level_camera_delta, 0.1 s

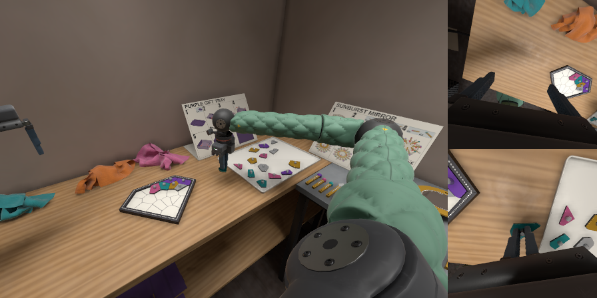R 1 475 698, 0 100 0, 53 0 85, 11. L -534 257 404, 0 100 0, 68 0 74, 110. Base. Camera 551, 0 49 87, 100 0 0

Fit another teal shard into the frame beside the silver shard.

R445502468500501501489 L500500500 B500500500
